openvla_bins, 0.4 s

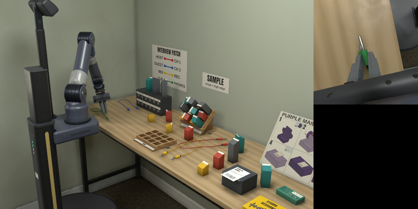R -367 46 2470, 21 98 5, -77 20 -60, 13. Base. Camera 884, -1 -95 -31

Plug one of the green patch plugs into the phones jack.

168 124 137 128 75 110 1 128 128 128
